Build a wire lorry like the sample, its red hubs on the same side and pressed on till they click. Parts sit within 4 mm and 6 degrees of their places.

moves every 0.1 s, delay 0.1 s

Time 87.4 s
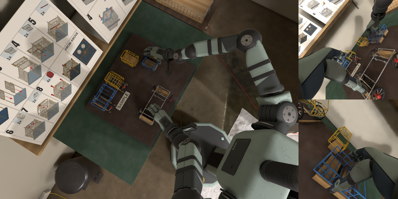C580 R505759348474597505417475549081t512490603i518589604m504590606r490590602e598678331 L514728269484594529561533428081t513511603i518411604m503410605r489410602e528634197

hold
Rt500501500i500495501m500498499r500498500
Rt500504501i500491501m500495500r500495500
Rt500505501r500495500
Rt500508501i500494500m500494500r500495500
Ri500494500m500495500r500495500
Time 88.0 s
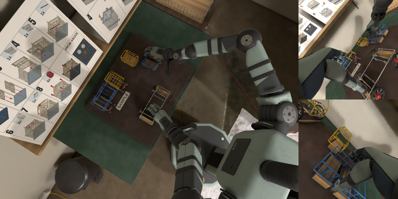C580 R505759349474597505417475549077t513494604i518580605m504585605r490585602e598678331 L514728269484594529561533428081t513511603i518411604m503410605r489410602e528634197

Rt500501500i500499500m500495500r500495500
Rm500495500r500495500
Rm500495500r500495500
Rm500495500r500495500
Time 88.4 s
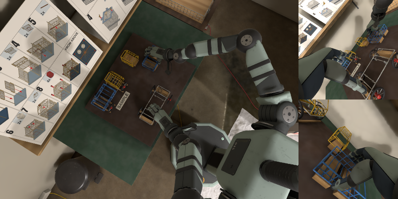C580 R505759349474597505417475549073t513495604i518580605m504580605r490580602e598678331 L514728269484594529561533428081t513511603i518411604m503410605r489410602e528634197

Rt500503501i500498500m499500500r500499500
Rt500509502i500496501m499500500r500499500
Rt500514502i500494501m500499500
Ri500493501m501497500 L501499498
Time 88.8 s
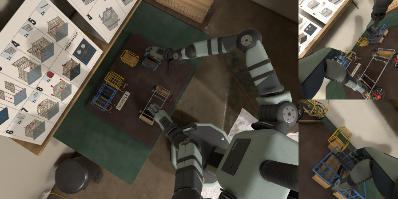C580 R505759349474597505417475549072t513494604i518579605m503578605r490578602e598678331 L514728269484594529561533428081t513511603i518411604m503410605r489410602e528634197

R501497498r500498500 L501494497
R501494498t499511501 L500486496
R501489498 L498473493
R501482496 L496463489
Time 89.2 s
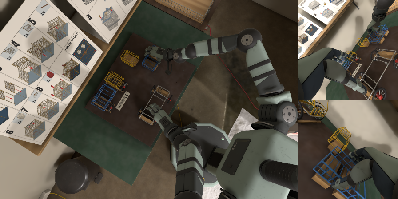C580 R505757348474597505417475549070t513496604i518579605m504578605r490579602e599677331 L513723268484594529561533428081t513511603i518411604m503410605r489410602e530630191

R500474489 L494456485
R500468481e502488498 L492454483
R500465473e500485496 L491458481
R500465467 L490466481e495503462
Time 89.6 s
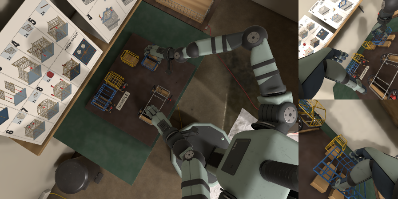C580 R505747344474596505417475549070t513496604i518578605m504578605r490579602e601672331 L510706263484594529561533428081t513511603i518411604m503410605r489410602e533625176

R499467461 L491478483e487509472
R498472457 L493488487e488508484
R498477454 L497495493e492505496
R499482452 Le495503503
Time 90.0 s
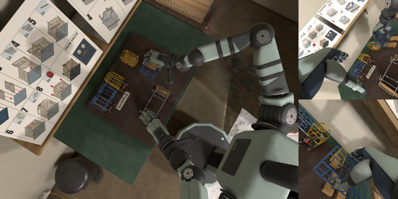C580 R504733328474596505417475549070t513496604i518578605m504578605r490579602e600662328 L506695256484594529561533428081t513511603i518411604m503410605r489410602e532626161

R500489450
R500494448
R499500447
R498507448
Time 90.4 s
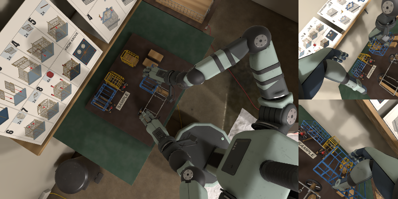C580 R504728307474597505417475549070t513496604i518578605m504578605r490579602e591655319 L506695256484594529561533428081t513511603i518411604m503410605r489410602e532626161

R499515451
R500520454500499500500
R500523459e467516475
R500524465
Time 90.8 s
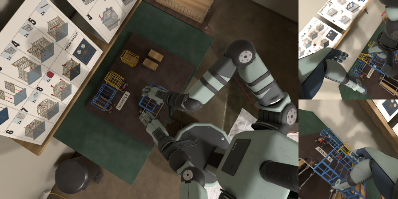C580 R503734285475597505416476549070t513496604i518578605m504578605r490579602e576654306 L506695256484594529561533428081t513511603i518411604m503410605r489410602e532626161

R500519475
R501512485
R502506493
hold
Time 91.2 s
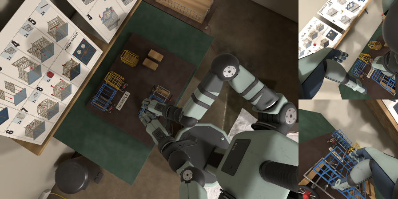C580 R502742274475597505416476549070t513496604i518578605m504578605r490579602e566659298 L506695256484594529561533428081t513511603i518411604m503410605r489410602e532626161

hold
hold
R501499498
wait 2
R501500498
hold
R501500498
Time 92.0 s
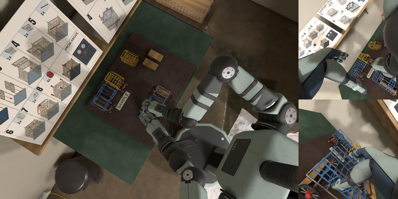C580 R502743274475597505416476549070t513496604i518578605m504578605r490579602e566659297 L506695256484594529561533428081t513511603i518411604m503410605r489410602e532626161

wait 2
R501501498
R501502498499500500500t500511501i499494500r500497501
R501503498
R501505498
R501506497
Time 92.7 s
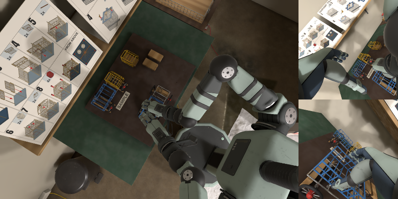C580 R502744274475597504416476549070t513496604i517578605m504578605r490578602e566660297 L506695256484594529561533428081t513511603i518411604m503410605r489410602e532626161

R502505497499500500500r501499500
R502504498
R501503499
R501503499
